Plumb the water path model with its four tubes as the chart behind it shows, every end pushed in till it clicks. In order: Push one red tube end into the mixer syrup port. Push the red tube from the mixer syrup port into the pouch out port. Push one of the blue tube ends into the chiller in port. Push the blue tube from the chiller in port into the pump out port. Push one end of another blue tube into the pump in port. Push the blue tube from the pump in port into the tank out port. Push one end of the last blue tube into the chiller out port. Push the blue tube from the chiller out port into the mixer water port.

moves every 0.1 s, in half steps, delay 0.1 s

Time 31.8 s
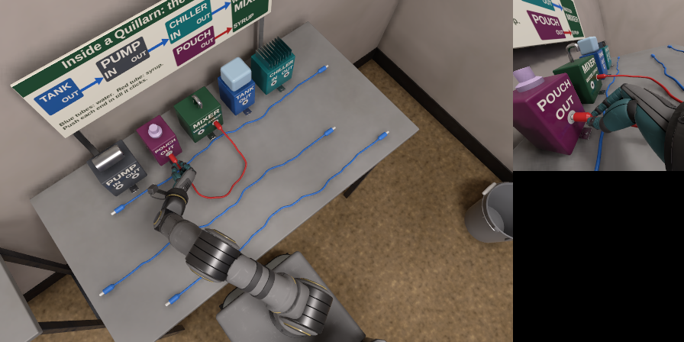C569 R447775360449543575583501555000t514531605i513547606m505536558e483695279

R496504506535486523500
R494502508526488517500
R490500512
R488498514
R486498516
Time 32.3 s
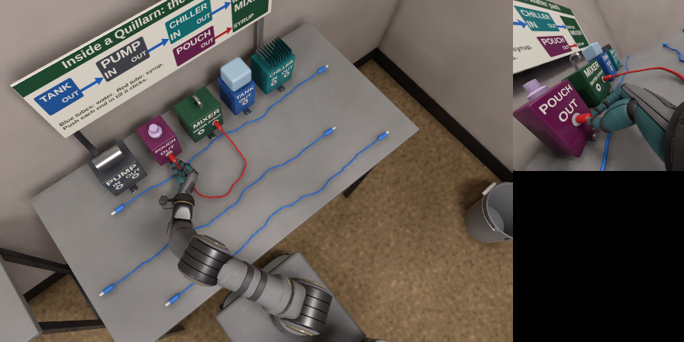C569 R447776361440522577579500562000t513531605i513547606m505536558e480701279

R482498518
R481498521
R479496523
R481498523
R480496519
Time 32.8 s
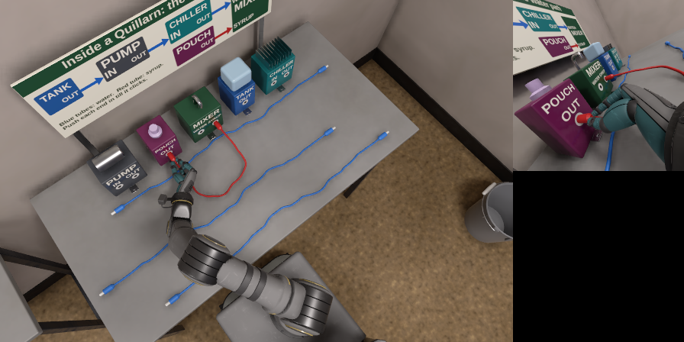C569 R446776362440522577579499561000t513531604i513547606m505536558e480702279

hold
hold
hold
R494500506
R504500498500500500500
R506500496
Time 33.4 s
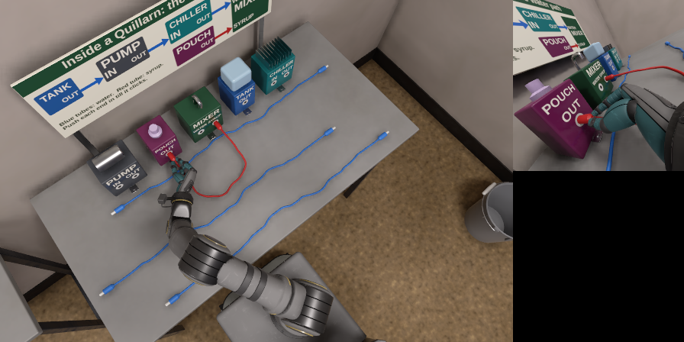C569 R446775362440522577579499561000t511531604i513548606m505536558e480701279

R504500498
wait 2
Rm500500501
Rt501502499i501496499m500500502
Rt501489500i500511500m500500503
Rt500480500i499520499m500500504
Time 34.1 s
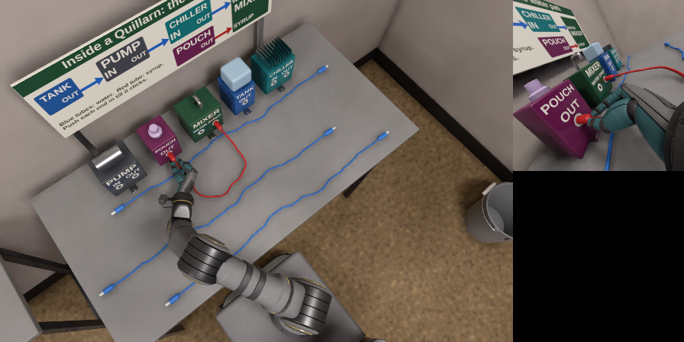C569 R446776362440522577579499561000t512530605i514547606m505536559e480701279

Rt500480500i499522498
Rt500487500i499514499
Rm499501502
Ri500501500
hold
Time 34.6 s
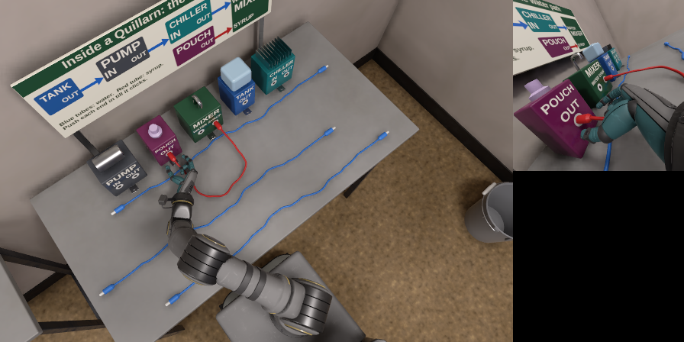C569 R446776361440522577579499561030t513510605i513569605m505536563e480701279

Rm500501501
R502498502
R504492500
R506484500
R518472504498502500500
R532462509498504498500
R557454525496508496500m500499499e528454497
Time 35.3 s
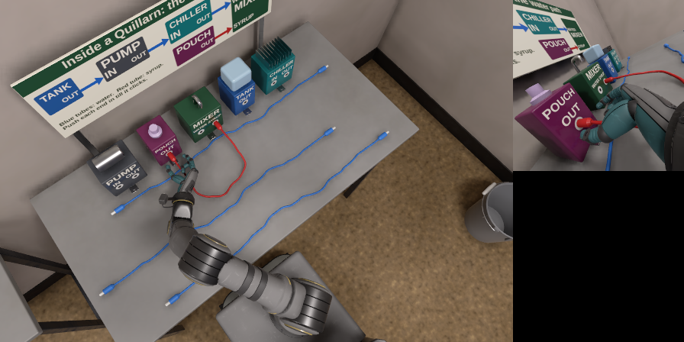C569 R449772362441522578580500561031t513509605i513569605m505537563e482697278

R577454540494510494500e534452503
R598458558492514494500
R612466569490518494500
R620474577488520494500
R622482579488520494500
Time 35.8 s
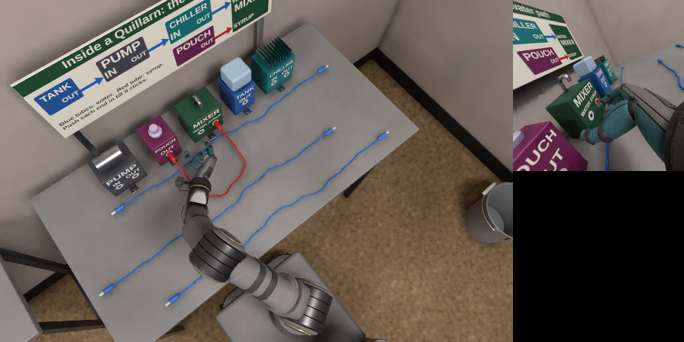C569 R465765371448528581584500554031t513509605i513569605m505536562e488690280

R622490579488520494500
R624496579488520494500
R624500581488520494500
R624502581488520494500
R622506581488520494500
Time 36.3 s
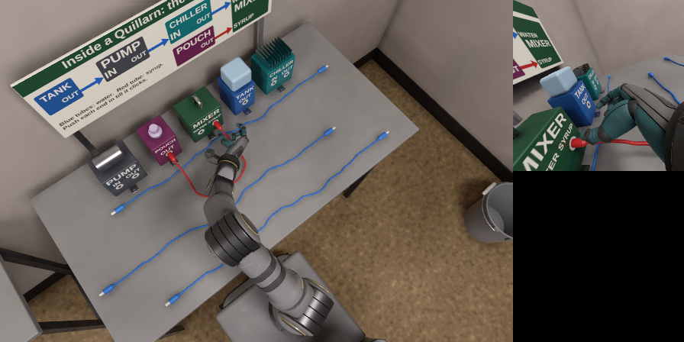C569 R493764388462538585591500541030t513509605i513569605m505536562e496687289

R624506579488520494500
R622506579488520494500
R622506579488520494500e521528547
R616508577486520496500
R612510573486520496500
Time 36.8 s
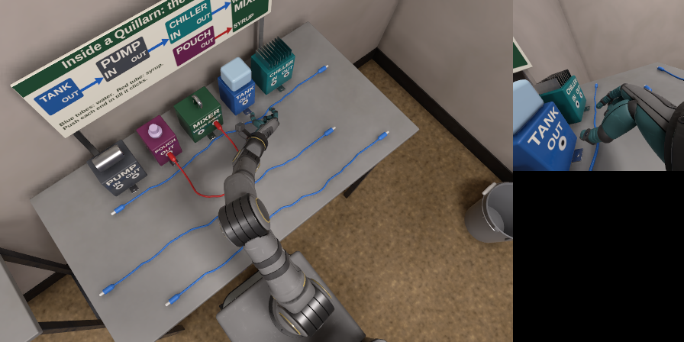C569 R515765402474545585596500529030t513509605i513569605m505536562e501691297

R606512569488520496500
R602516565488520496500
R600518565488520496500
R596518564486520498500
R588516558488518498500
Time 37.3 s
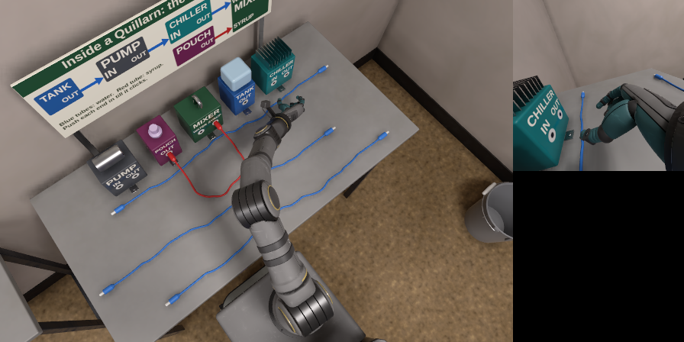C569 R539769417488554583599500514030t513509605i513569605m505536562e509700310

R577514550490516498500
R559512538492512498500
R543508529
R524504515496504500500
hold
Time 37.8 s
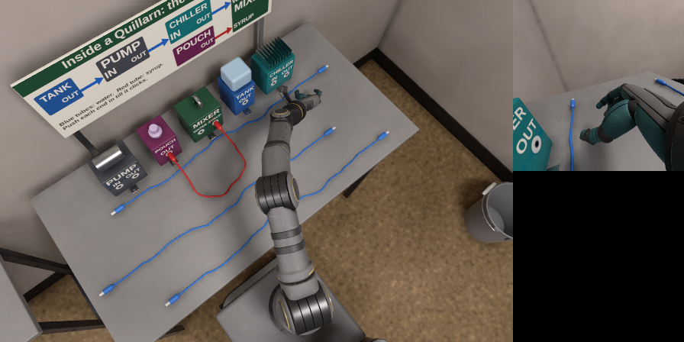C569 R550771424495558581600500506030t513509605i513569605m505536562e519706316

hold
hold
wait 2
B500499500
B502490501
B504476502
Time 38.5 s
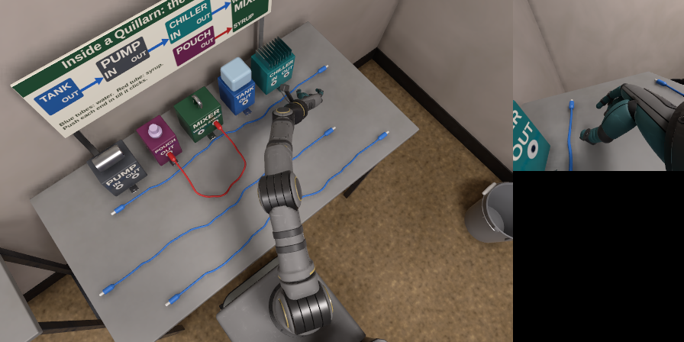C569 R551771424496559581600500506030t513509605i513569605m505536562e520707316

B507460504
B509450504
B510449505
R500500502 B508458504
B505474503
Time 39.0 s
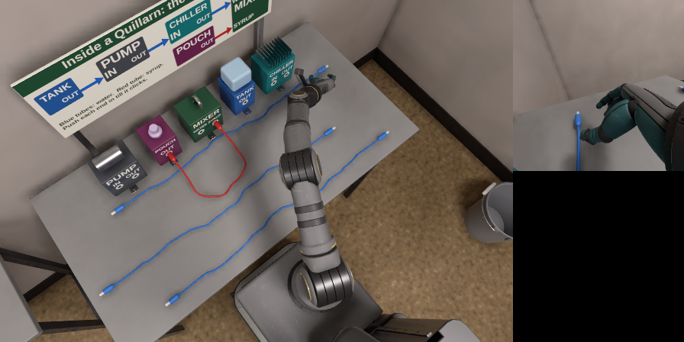C569 R564772441494559580600500507030t513509605i513569605m505536562e532707330

hold
hold
hold
hold
hold
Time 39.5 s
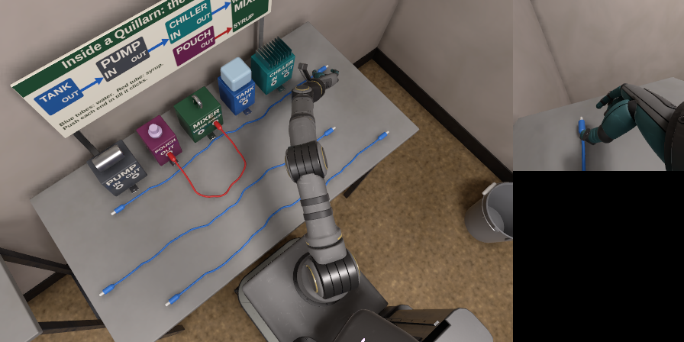C569 R565771443494559581600500507030t513509605i513569605m505536562e536707335

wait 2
R498506504
R496514510
R493526520
R489538528
R489548534
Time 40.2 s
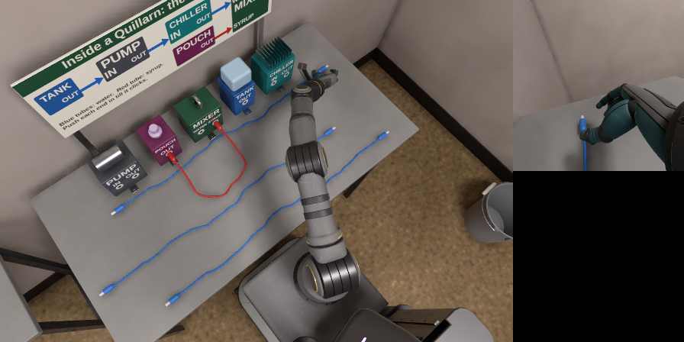C569 R565774445494559581600500507030t513509605i513569605m505536562e537711337

R491554536
R499550530500502500500
R505544524
R508532516
R508522512
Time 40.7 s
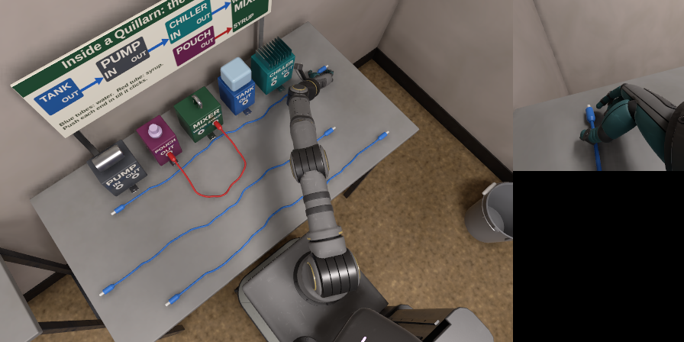C569 R564784452495559580600500506030t513509605i513569605m505536562e541725340

hold
hold
hold
Rt499501499
hold
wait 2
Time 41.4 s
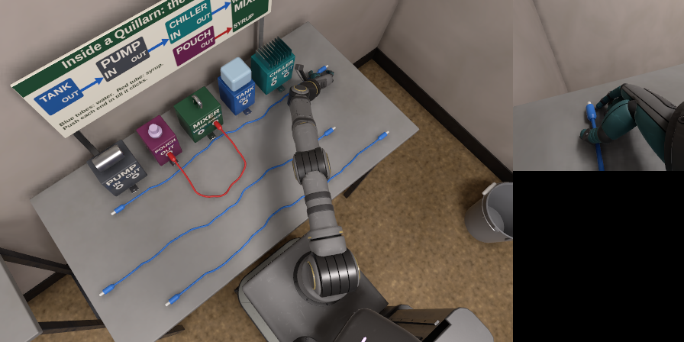C569 R565786453495559580600500506030t513510604i513569605m505536562e543728340

hold
R500502498
Rt498501500
hold
Rt498501501
hold
Rt497500501
Rt497500500
Rt499504500i500495500
hold
Ri500495500
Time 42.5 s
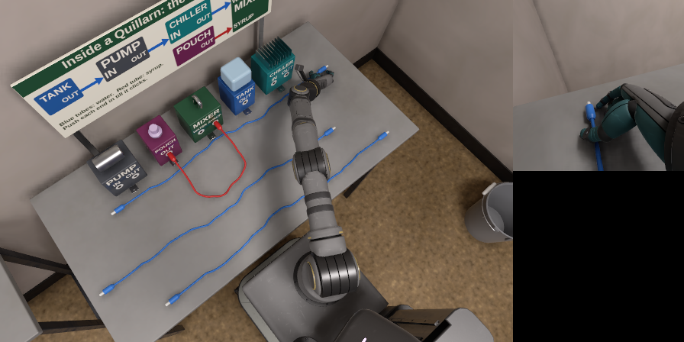C569 R565786452495559581600500506029t514511605i513568605m505536562e542727340

Rt499505499i500495500
hold
Rt499505500i500495500
Rt499504500i500495500
Rt499504500
Rt498505500i499495500
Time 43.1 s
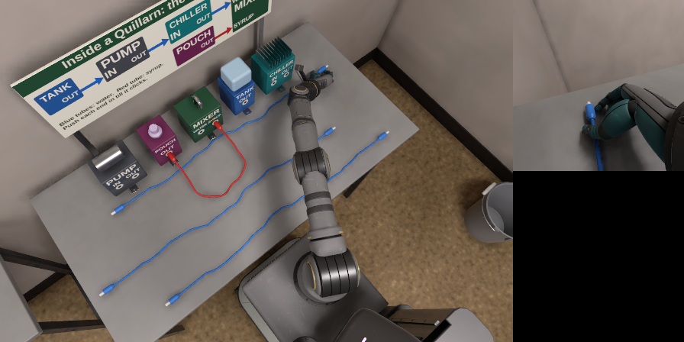C569 R565786452495559581600500506018t514517605i513560605m505536562e542728340

Ri499495500
Rt499505500i500495500
R498502500t499505500i500494500
Rt499505500i500493500
Rt499506500i500493500
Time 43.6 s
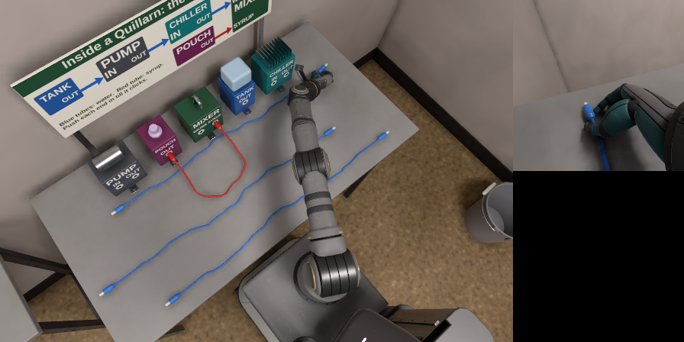C569 R565786452495559581600500506011t514522605i513555606m505536562e542728340

Rt499506499i500497499
Rt499507499
Rt499507499
hold
Rt499506500
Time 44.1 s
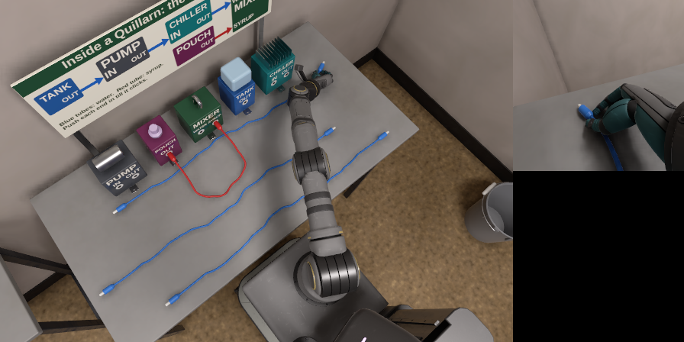C569 R565786452495559581600500506003t514528605i513552606m505536562e542728340

Rt499506500
Rt499506500
Rt499508499
Rt498509499
Rt499511496i501492498m500500499
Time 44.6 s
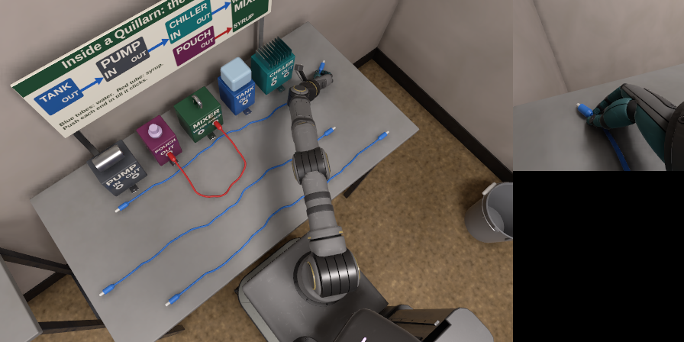C569 R565786452495559581600500506000t515533606i513552606m505536562e542728340

Rt499510496i501490497m500500498
Rt499510497
R500498500i501491498m500500498
R500490500
R498474496498498500500m500500498
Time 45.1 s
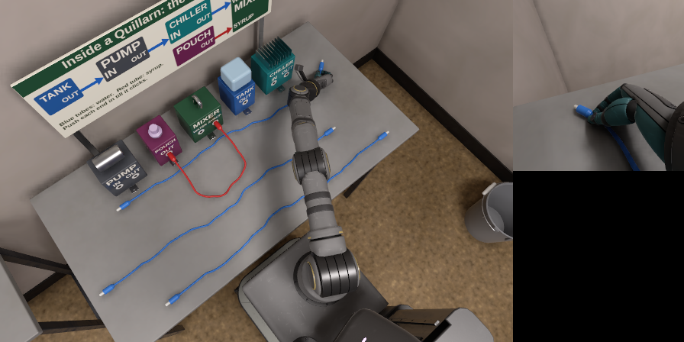C569 R565786452495559581600500506000t514536606i513552606m505537560e542727340

R494454488498494500500t500511496i502490497
R485434472498488500500
R475420455498480500500m500500498
R464420435498474500500t499512496i501490497e441372448
R456432415498468498500e424384432
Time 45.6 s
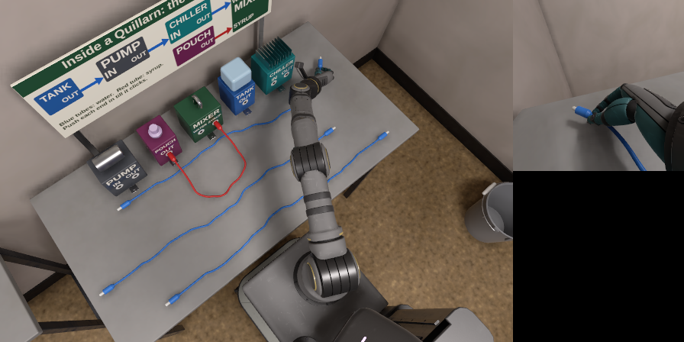C569 R563777449491560580599500512000t514535606i513551606m505537558e539714338

R451454401496468498500
R453480393494470500500
R451500393494470500500m500500501
R447512395494468500500
R437516400496464500500
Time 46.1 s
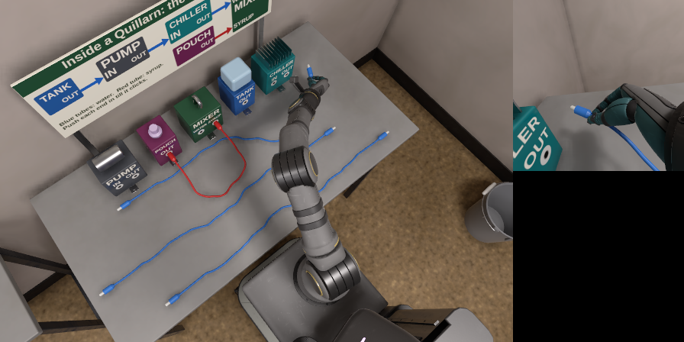C569 R553768431475562575595499532000t514535606i513551606m505537557e528694325

R432520422496462500500
R433522450496462500500
R440526488496464498500
R450524513498468498500
R465522525498476498500
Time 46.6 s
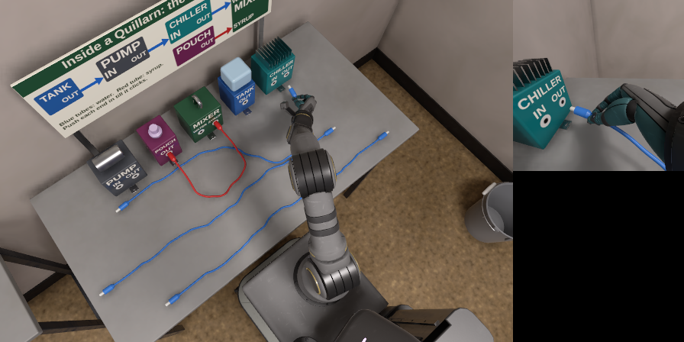C569 R538772417457564564583500556000t514535606i513551606m505537558e536685321

R477516525500482500500
R486510516m500500499
R494504508
hold
Rm500500499
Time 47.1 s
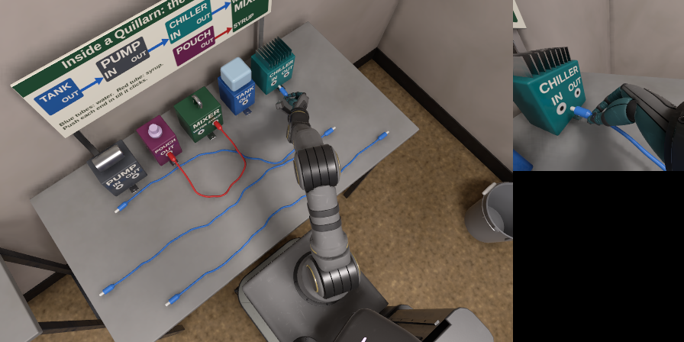C569 R534775420451564559577500564000t514535606i513551606m505537558e538687324

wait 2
R494498506498492498500
R488496510496486498500
R484496514496484498500
R486498514
R488500512
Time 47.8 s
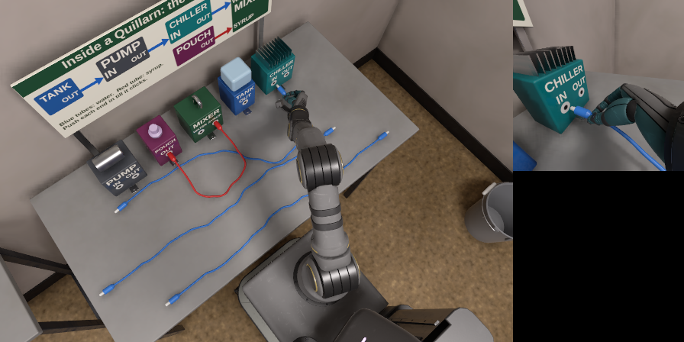C569 R533775421448565555573500568000t514535606i513551606m505537557e540687325

R490500512
R490498512
R492500510502500502500
R494502506510504510500
R496502502520506517500
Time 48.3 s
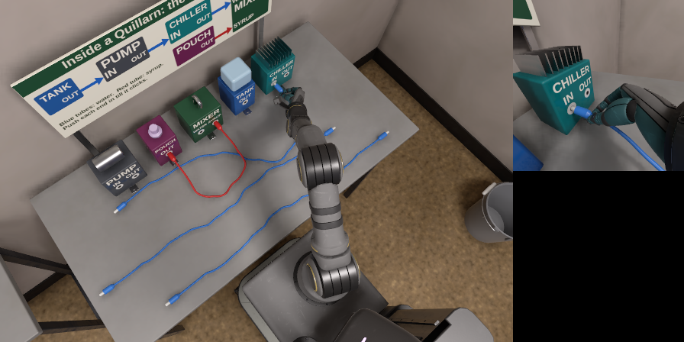C569 R531775424447566554572500570000t514535606i513551606m505537557e540689326

R494504502529508525500
R494504502533508529500
R494506502535508531500m500500501
R492506504535510531500
R492506504535510531500
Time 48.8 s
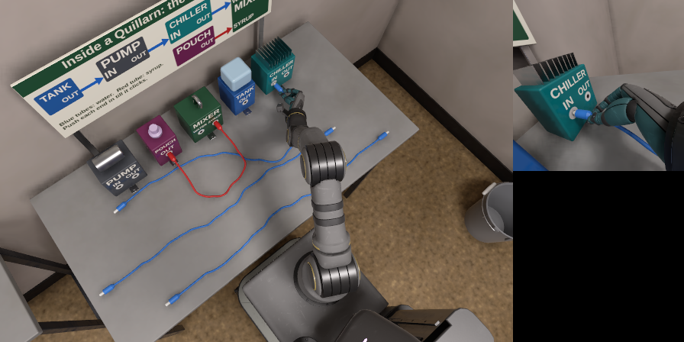C569 R531775424442547566575499566000t514535606i513551606m505537557e543693329

R490506506533510531500
R488504508525506523500m500500501
R484500512
R482498514
R482498514
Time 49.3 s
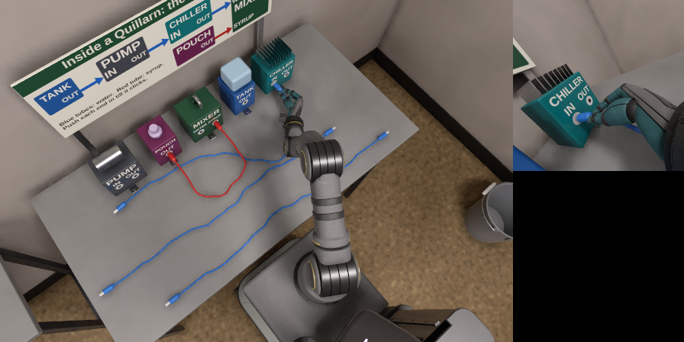C569 R530775425440522577579501561000t514535606i513551606m505537558e543700334

R480498517
R476498519
R475498521502498500500
R471498521
hold
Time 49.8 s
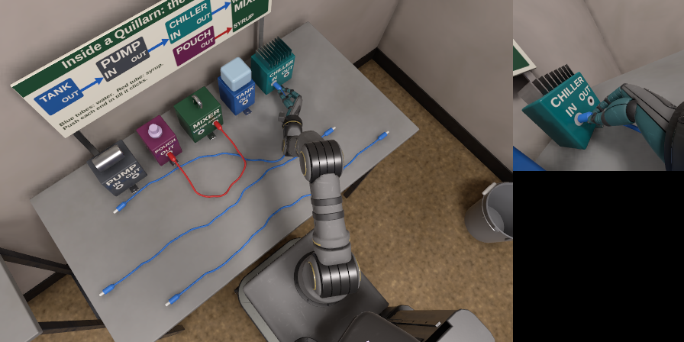C569 R529775425440522577579501561000t514535606i513551606m505537558e543701334

hold
hold
R480496515
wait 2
R492498504500498500500
R502500496
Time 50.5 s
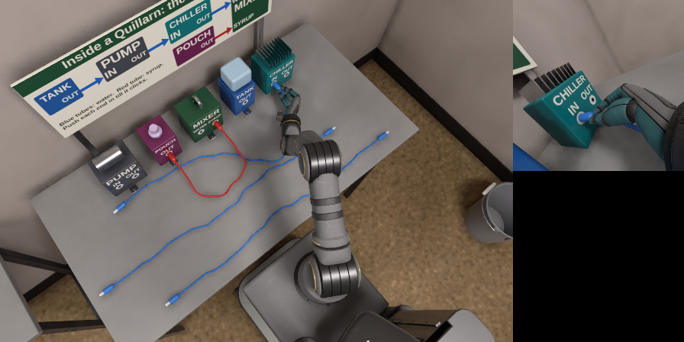C569 R528775426440522577579500561000t511536605i513552606m505537558e542701334

R504500496500500500500
hold
hold
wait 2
Rt502505499i501493498m500500501
Rt501494500i500499499m500500502
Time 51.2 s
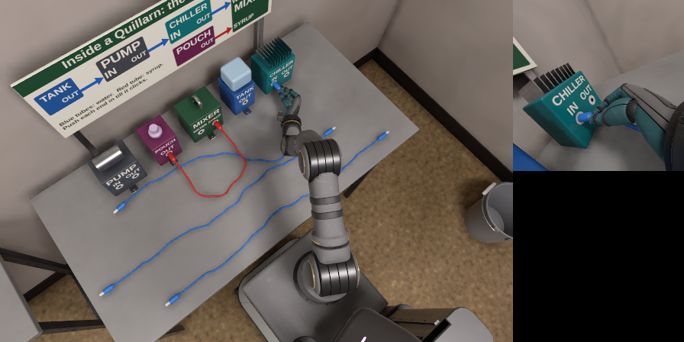C569 R528775426440522577579500561000t511536605i513552606m505537559e543701334

Rt501487499i500504499
Rt501486498i500505499m500500502
Rt501489499m500500502
Rt500495500m500500502
Rm500499502
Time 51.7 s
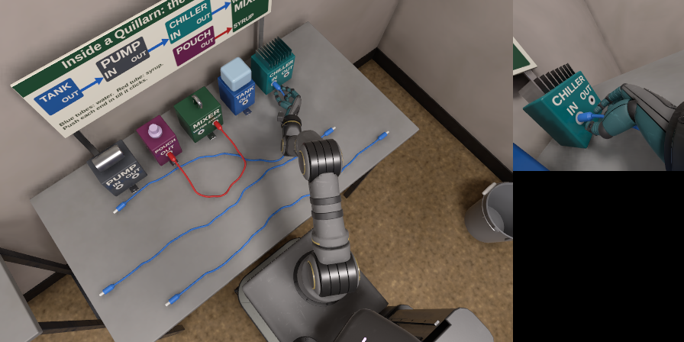C569 R528775426440522577579500561011t513523604i513557605m505537562e543701334

R500498500m500499502
R502492498i500499500
R502484496
R496474488498496500500
R485464478498492498500
R467460461496486496500m500501499
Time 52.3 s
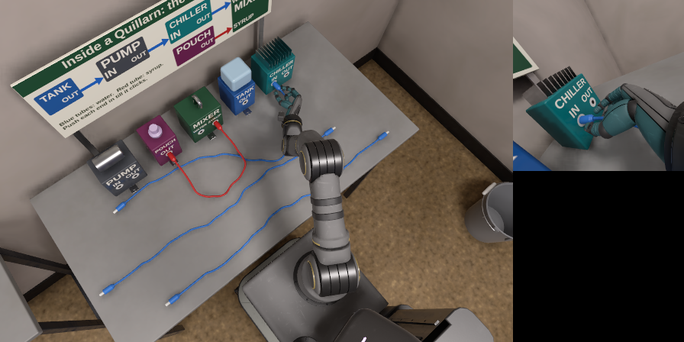C569 R528772424439523576578501562011t512522605i513556605m505536564e543697332

R447458447496480496500
R426462436496474494500
R410468426494468494500
R400474421494464492500
R394478419494462492500
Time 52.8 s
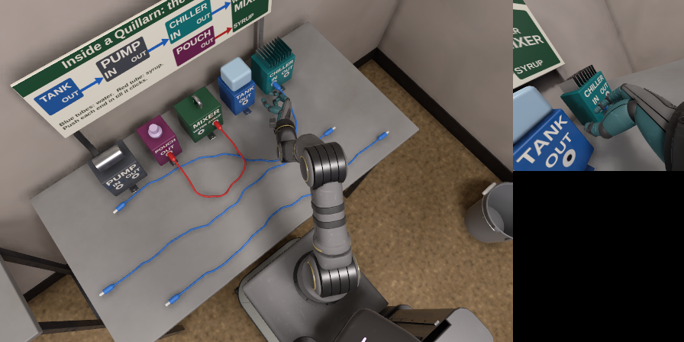C569 R516765413430527566568500573012t512522605i513556605m505537562e542689326

R392484417494462490500
R392490419494462490500
R390494417496462490500
R392498419496462490500
R392502417498464490500
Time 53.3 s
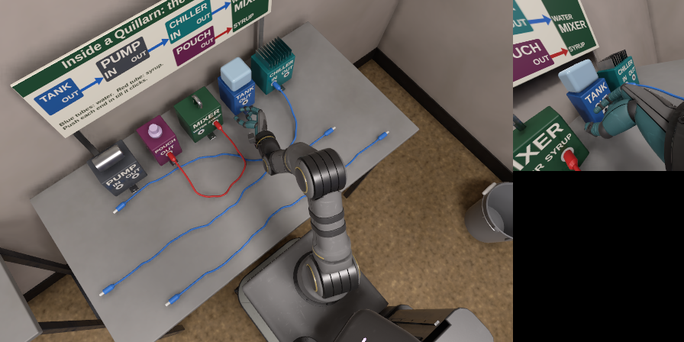C569 R493763396417534544547500588012t512522605i513556605m505537562e539682319

R392504417498464490500
R390504417498464490500
R390504419496462490500
R390504419496462490500
R390504419496462490500
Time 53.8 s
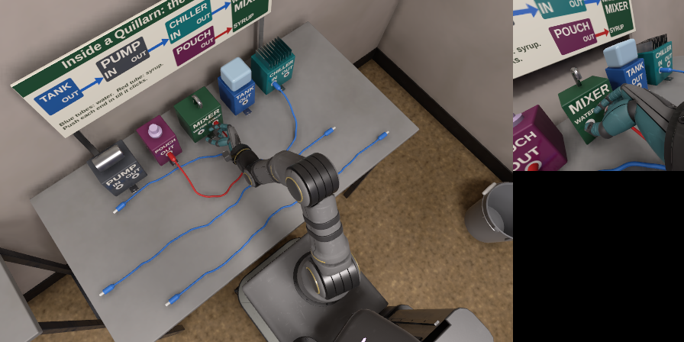C569 R471764379411541522524499597012t512522605i513556605m505537562e534680315

R392506419498462490500
R394508421498462488500e466506487
R396512423500462488500
R400514427500464488500
R406520430502464490500
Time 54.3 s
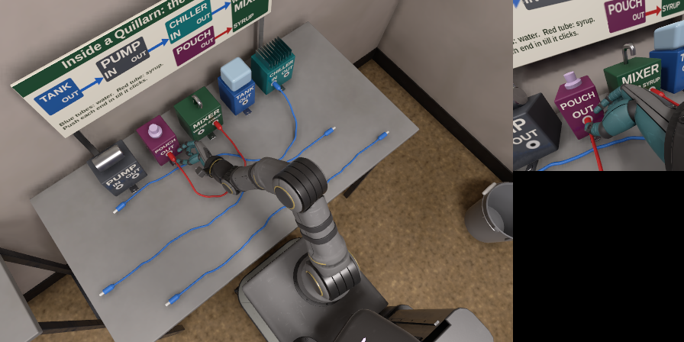C569 R449766362412548498498500600012t512522605i513556605m505537562e528681312

R410524434502464490500
R412526436502462490500
R414526436502462490500
R416528438502464490500
R416528438504464490500
